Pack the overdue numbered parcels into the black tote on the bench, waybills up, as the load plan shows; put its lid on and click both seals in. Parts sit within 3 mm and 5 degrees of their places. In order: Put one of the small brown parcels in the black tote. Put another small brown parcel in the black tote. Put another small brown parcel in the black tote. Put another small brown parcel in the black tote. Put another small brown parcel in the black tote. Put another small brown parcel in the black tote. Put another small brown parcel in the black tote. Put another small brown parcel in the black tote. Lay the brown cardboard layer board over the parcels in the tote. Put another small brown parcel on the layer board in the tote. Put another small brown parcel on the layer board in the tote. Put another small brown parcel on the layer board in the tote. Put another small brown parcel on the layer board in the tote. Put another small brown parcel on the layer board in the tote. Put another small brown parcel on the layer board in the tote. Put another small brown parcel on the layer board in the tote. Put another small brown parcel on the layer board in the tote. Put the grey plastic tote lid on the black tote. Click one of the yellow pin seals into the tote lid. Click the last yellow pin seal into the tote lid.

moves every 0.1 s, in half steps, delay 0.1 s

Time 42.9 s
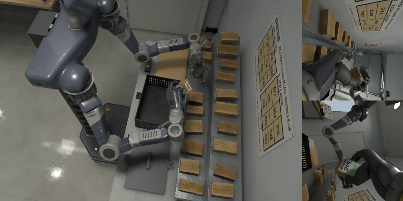C562 R534748395549544575450444565056t516511624i524582625m506582625r490543556l478542551e455760327 L559743417456468416434447554078t514500624i524407626m506407626r490460566l478460559e487769472

R464526502480510530500e475490478 L504496526526496472500l500501501
R466526502480510530500 L505496524526496472500
R469526501479510528500 L505498522526496472500
R469526501479508528500 L504498521524498471500
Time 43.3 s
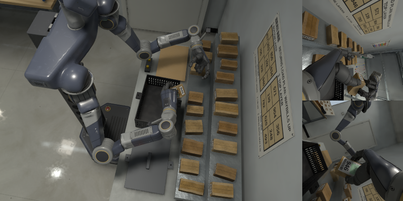C562 R526755394542565563468446577056t516511624i524582625m506582625r490543556l478542551e448759323 L560744422455495411422454542078t514500624i524407626m506407626r490460566l478461560e490767475

R466526502480508530500 L503496523524498471500
R466528502480510530500 L503496523526496472500
R469528501481510529500 L503498523526496472500
R469528501481510529500e497476477 L503498523524496471500
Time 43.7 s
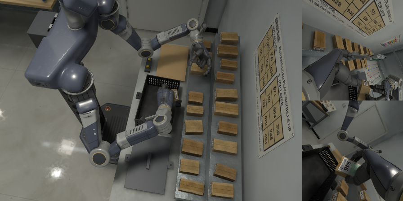C562 R519762394529582549485453587056t516511624i524582625m506582625r490543556l478542551e445756319 L561744427459521412412464532078t514500624i524407626m506407626r490460566l478461560e492765478

R468528503479510528500 L502498521524496471500
R469528501479510528500 L502498521526496472500
R469528501481510529500 L501498522526496472500e501498518
R469530501480510530500t499512499i500494500 L501498522524498471500
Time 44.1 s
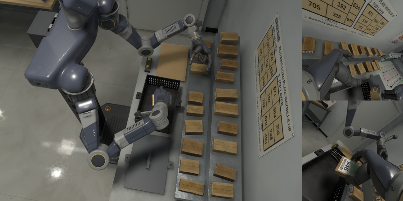C562 R512769393513593533501466594056t516511624i524582625m506582625r490543556l478542551e445751315 L563745432469546417405478524078t514500624i524407626m506407626r490460566l478461560e492765480

R468530503480510530500 L499498522524498471500
R468528503481510529500 L496500523521498472500
R469528501481510529500 L489502530517502472500
R471532502479508528500 L479504537512508473500
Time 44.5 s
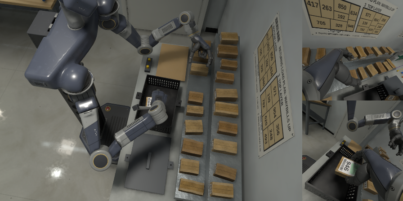C562 R505776393494598519514482597056t514511624i524582626m506582625r490543556l478542551e447747313 L563746437482565426402495520078t514500624i524407626m506407626r490460566l478461560e491766483

R472538503482508525500e521484496 L469504545506516472500
R475546502487508520500 L461506553500522471500
R480558500489504515500 L454508558496524474500
R487570501494502508500 L452508559494526473500
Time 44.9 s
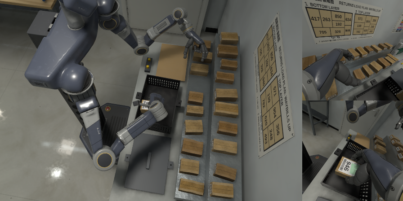C562 R499785393477597507521498598056t514511624i524582626m506582625r490543556l478542551e451744312 L556748447488571430407515532078t514500624i524407626m506407626r490460566l478461560e484769486

R491578500 L452508559494528473500
R492582499e483526514 L452508559496528474500
R493580497t502512499 L454506558495526476500
R495572498 L457506551495524478500
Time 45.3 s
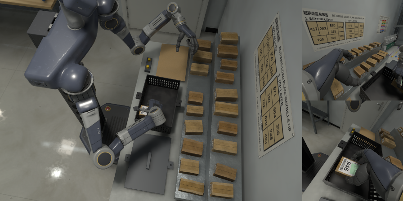C562 R497803392475597505522500598056t514511624i524582626m506582625r490543556l478542551e448750315 L546750460488571431420534549078t514500624i524407626m506407626r490460566l478461560e478772489

R496548500 L472504533498516486500
R497520501 L486502516501508494500
R498504499
hold
